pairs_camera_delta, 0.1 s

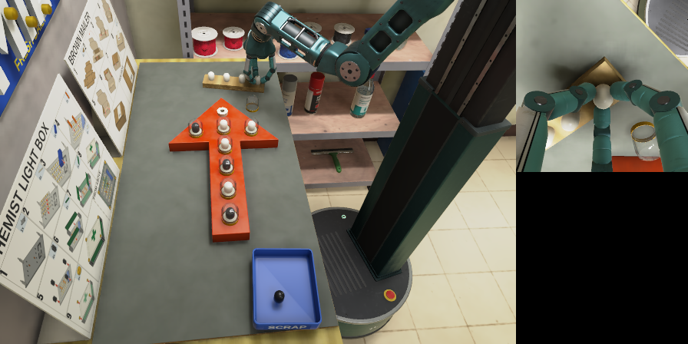R -3 -304 1192, -6 65 76, 27 74 -62, 17, tips 0 -16 153, 16 9 153, -14 8 154. Base. Camera 751, 6 -65 -76

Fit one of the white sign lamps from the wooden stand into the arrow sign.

position x=+0 y=+0 z=+0 grip=-17 thumb thumb_x=+0 thumb_y=+18 thumb_z=-10 index index_x=-22 index_y=-13 index_z=-15 middle middle_x=+21 middle_y=-12 middle_z=-15 | base forward=+0 left=+0 turn_left=+0.0
